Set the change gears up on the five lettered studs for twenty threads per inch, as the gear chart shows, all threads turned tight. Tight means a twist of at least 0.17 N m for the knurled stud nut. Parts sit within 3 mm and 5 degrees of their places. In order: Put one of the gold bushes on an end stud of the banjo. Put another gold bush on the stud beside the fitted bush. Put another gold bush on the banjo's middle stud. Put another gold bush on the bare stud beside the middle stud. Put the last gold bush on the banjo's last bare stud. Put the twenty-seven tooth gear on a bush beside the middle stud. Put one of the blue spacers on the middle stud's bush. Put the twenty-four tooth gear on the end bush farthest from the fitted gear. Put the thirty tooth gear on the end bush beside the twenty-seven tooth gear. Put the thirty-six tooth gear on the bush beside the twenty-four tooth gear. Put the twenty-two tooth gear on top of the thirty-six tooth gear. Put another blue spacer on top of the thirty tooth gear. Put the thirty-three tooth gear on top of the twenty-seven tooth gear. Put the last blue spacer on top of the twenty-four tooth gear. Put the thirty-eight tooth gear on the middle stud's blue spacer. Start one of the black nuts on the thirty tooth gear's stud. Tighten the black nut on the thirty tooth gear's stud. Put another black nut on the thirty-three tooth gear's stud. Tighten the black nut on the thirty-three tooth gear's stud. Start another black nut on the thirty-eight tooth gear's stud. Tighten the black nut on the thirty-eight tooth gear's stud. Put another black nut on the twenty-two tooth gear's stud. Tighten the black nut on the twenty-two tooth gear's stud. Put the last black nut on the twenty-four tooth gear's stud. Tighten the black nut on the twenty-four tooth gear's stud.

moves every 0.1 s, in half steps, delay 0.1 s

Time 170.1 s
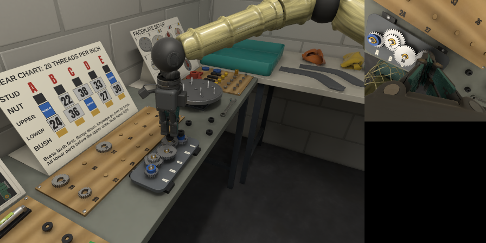C532 R491609406500600499515501599000e601524445

R500498498500398500500e504522508
R500500498500398500500
R498500500500398500500e500516504
R500500500500398500500e504522506
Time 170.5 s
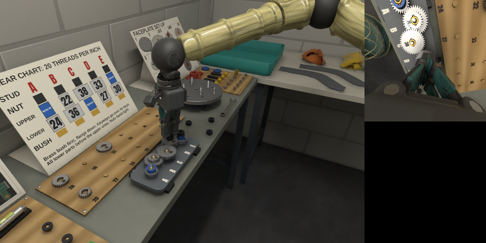C532 R491609406500600499440501580000e601528446

R500500500500398500500
R500500500500398502500e500516504
R500500498500398502500e504520506
R500500498500398500500e502516504
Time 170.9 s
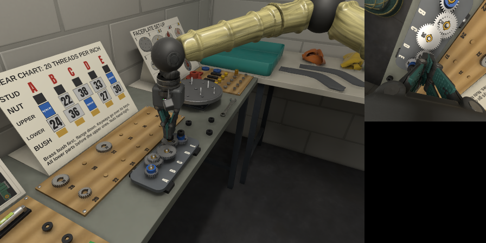C532 R490609406499600499400499505000e602533448

R500500500500402500500e502516504
R500506500500434500500
R500512500
R500512498500530500500
